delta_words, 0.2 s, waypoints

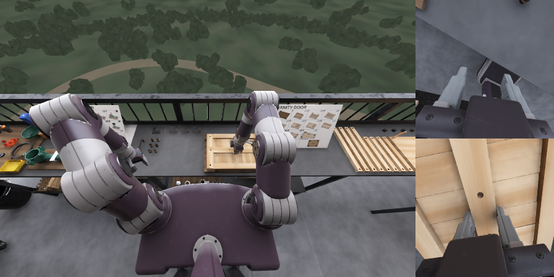R 185 827 432, 0 99 11, -1 -11 99, 39. L -370 717 280, 1 100 -1, 93 0 36, 60. Base. Camera 869, 0 85 53, 100 0 0

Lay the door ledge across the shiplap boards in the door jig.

R down 1 open 11 L right 0
